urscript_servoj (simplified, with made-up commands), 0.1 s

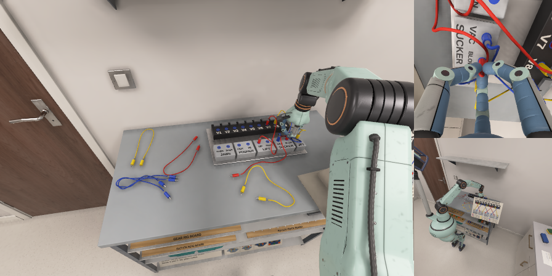R joints 21 43 68 3 61 -5, 571 -224 943, 1 0 -100, 95 -30 1, 3, tips 0 -10 145, 8 3 144, -9 4 145. Torso joints 274. Base. Camera 51 202 1523, 67 -7 -74, -10 -99 0
servoj([0.3692, 0.7548, 1.1860, 0.0596, 1.0599, -0.0913])
rq_move(249)
set_thumb([0.000, -0.010, 0.145])
set_index([0.008, 0.003, 0.144])
set_middle([-0.009, 0.004, 0.145])
set_torso([0.274])
set_base([0.000, 0.000, 0.0000])

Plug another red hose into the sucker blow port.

servoj([0.3682, 0.7572, 1.1832, 0.0570, 1.0642, -0.0892])
rq_move(191)
set_thumb([0.000, -0.030, 0.146])
set_index([0.026, 0.015, 0.146])
set_middle([-0.026, 0.015, 0.146])
set_base([0.000, 0.000, -0.0002])
